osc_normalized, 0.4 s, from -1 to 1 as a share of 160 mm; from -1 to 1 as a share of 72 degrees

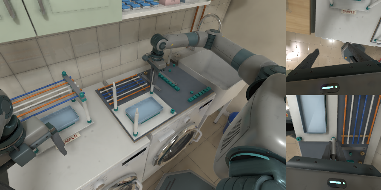R 579 -257 121, 0 0 -100, 90 -44 0, 17. L 532 435 265, 0 0 -100, 0 -100 0, 128. Base. Camera 232 421 736, 37 -61 -70, -81 -58 7

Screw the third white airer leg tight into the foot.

[-0.001, -0.002, 0.003, -0.001, -0.001, -0.612, 0.81, 0.000, 0.000, 0.000, 0.000, 0.000, 0.000, -1.00, 0.000, 0.000, 0.000]
